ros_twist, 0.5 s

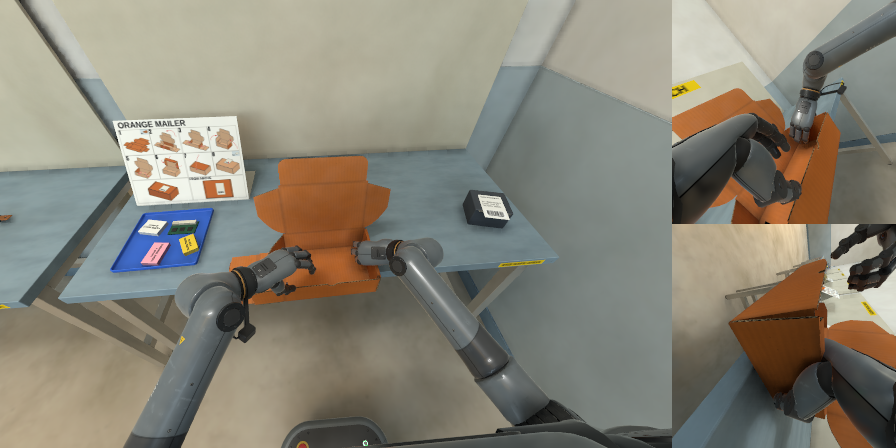R 568 -131 875, 67 -3 -74, 4 100 0, 7, tips 15 34 122, 24 57 123, 6 59 123, -14 58 121. L 438 60 974, 29 -34 -89, -57 69 -45, 44, tips 17 -16 124, 26 -76 125, 6 -77 125, -15 -77 121. Base. Camera 122 -4 1495, 68 -5 -73, -7 -100 0

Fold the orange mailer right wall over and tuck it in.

right_twist: {linear: {x: 0.000, y: 0.000, z: 0.000}, angular: {x: 0.00, y: 0.00, z: 0.00}}
right_gripper: {position: 0.000}
right_thumb: {thumb_x: 0.000, thumb_y: 0.000, thumb_z: 0.000}
right_index: {index_x: 0.000, index_y: 0.000, index_z: 0.000}
right_middle: {middle_x: 0.000, middle_y: 0.000, middle_z: 0.000}
right_ring: {ring_x: 0.000, ring_y: 0.000, ring_z: 0.000}
left_twist: {linear: {x: 0.023, y: -0.001, z: -0.065}, angular: {x: 0.01, y: 0.01, z: -0.01}}
left_gripper: {position: 0.044}
left_thumb: {thumb_x: 0.000, thumb_y: 0.000, thumb_z: 0.000}
left_index: {index_x: 0.000, index_y: 0.000, index_z: 0.000}
left_middle: {middle_x: 0.000, middle_y: 0.000, middle_z: 0.000}
left_ring: {ring_x: 0.000, ring_y: 0.000, ring_z: 0.000}
cmd_vel: {linear: {x: 0.000, y: 0.000}, angular: {z: 0.000}}
